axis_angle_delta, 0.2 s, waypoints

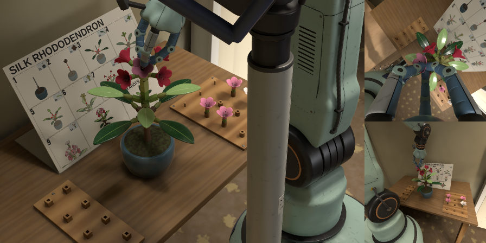R 381 4 362, 21 31 -93, 45 -87 -19, 0, tips 0 -9 146, 7 3 146, -6 4 145. Base. Camera -293 659 1016, 49 -56 -66, -75 -66 0

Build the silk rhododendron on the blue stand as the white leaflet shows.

position: 0.4 -0.6 -0.6; rotation: 0.81 -0.05 0.58 1.7; thumb: 0.0 1.2 -0.7; index: -0.9 -1.2 -0.8; middle: 0.8 -0.8 -0.6
